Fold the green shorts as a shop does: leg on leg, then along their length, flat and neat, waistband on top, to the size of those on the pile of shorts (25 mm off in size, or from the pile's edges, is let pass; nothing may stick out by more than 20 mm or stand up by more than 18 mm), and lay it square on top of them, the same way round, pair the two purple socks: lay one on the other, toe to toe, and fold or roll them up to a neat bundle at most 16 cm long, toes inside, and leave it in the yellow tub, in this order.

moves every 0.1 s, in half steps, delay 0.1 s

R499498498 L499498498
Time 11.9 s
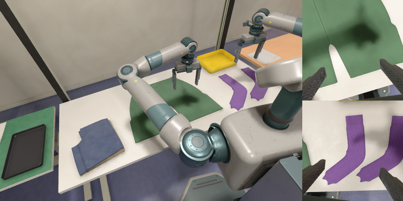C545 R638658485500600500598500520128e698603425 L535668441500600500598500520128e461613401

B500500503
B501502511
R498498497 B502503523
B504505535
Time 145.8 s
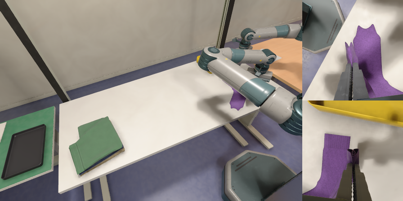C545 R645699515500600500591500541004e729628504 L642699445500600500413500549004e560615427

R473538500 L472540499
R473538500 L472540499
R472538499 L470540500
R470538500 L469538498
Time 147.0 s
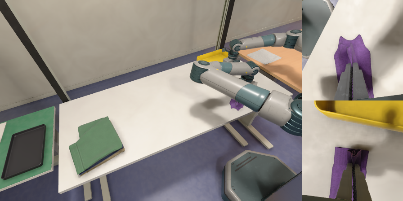C545 R631716516500600500591500541004e715638503 L628716446500600500413500549004e550627420

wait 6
L502500499
hold
hold
R502502499 L502502499
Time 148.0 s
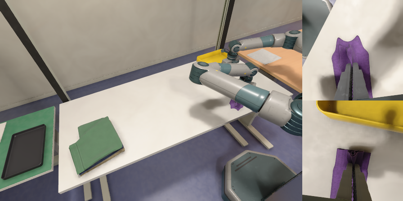C545 R630717516500600500591500541004e713639503 L627717446500600500413500549004e549628419

R502504499 L502504499
hold
hold
L499502498
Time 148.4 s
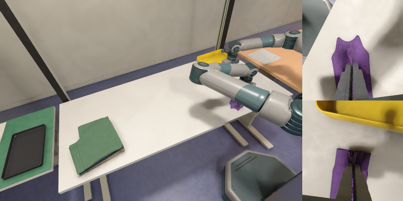C545 R630718516500600500591500541004e713639503 L627718446500600500413500549004e550629419

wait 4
R500502500
hold
hold
R502500499
hold
hold
R502500499500500500540 L502500499500500500540
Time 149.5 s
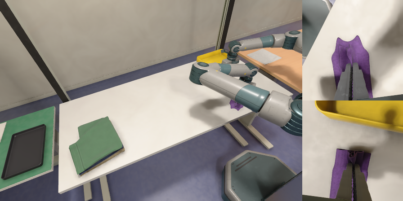C545 R630718516500600500591500541004e713639502 L627718446500600500413500549004e549629419

hold
hold
hold
hold
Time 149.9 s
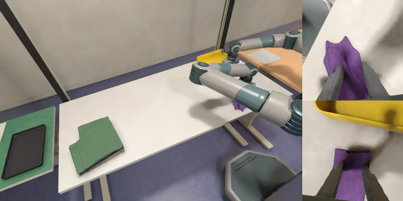C545 R630718516500600500591500541044e713639503 L627718446500600500413500549044e549629419

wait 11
R502490499 L500494497e500490500
R500480497 L500484497
R500462497 L500468497501502502500
R500448497 L500454497500504500500
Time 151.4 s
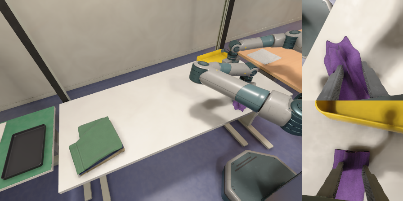C545 R630716516500600500591500541044e714638503 L627716446500600500413500549044e550627419

R502436499500502500500 L500444500500508500500
R502434499500506500500 L500442500500514500500
R507438502500514500500 L500450497500524500500
R515446504500524500500 L499458496500536500500
